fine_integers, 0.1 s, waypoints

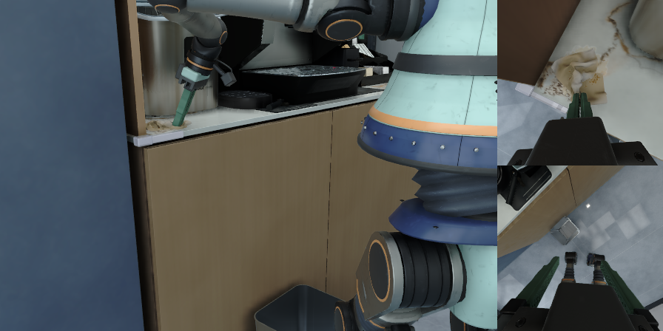R 405 69 1063, 0 0 -100, 0 -100 0, 80. L 308 569 867, 13 40 -91, 96 -29 1, 2. Camera -793 387 1079, 96 1 -28, 1 -100 -1
40497,6941,106285,31415,4,0,8000,30767,56891,86740,-22836,-16968,-5057,186

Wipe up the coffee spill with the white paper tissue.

40500,6928,106284,31414,1,2,8000,31064,56399,86741,-22890,-16938,-5130,529
